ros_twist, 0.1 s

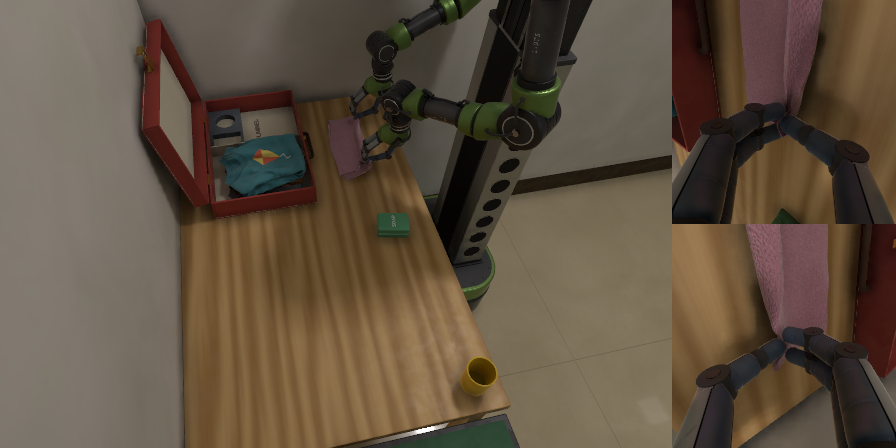R 268 -188 51, 55 4 -84, 84 -5 55, 0, tips 0 -8 142, 12 7 144, -12 8 145. L 280 12 51, 54 -10 -84, -84 5 -55, 0, tips 0 5 141, 12 -7 145, -12 -7 144. Base. Camera 591 953 1050, -13 -58 -80, -98 21 1

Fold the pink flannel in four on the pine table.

right_twist: {linear: {x: -0.081, y: 0.004, z: -0.043}, angular: {x: -0.01, y: 0.17, z: 0.00}}
right_gripper: {position: 0.000}
right_thumb: {thumb_x: 0.000, thumb_y: 0.000, thumb_z: 0.000}
right_index: {index_x: 0.000, index_y: 0.000, index_z: 0.000}
right_middle: {middle_x: 0.000, middle_y: 0.000, middle_z: 0.000}
left_twist: {linear: {x: -0.081, y: 0.008, z: -0.044}, angular: {x: 0.01, y: 0.17, z: 0.01}}
left_gripper: {position: 0.000}
left_thumb: {thumb_x: 0.000, thumb_y: 0.000, thumb_z: 0.000}
left_index: {index_x: 0.000, index_y: 0.000, index_z: 0.000}
left_middle: {middle_x: 0.000, middle_y: 0.000, middle_z: 0.000}
cmd_vel: {linear: {x: 0.000, y: 0.000}, angular: {z: 0.00}}
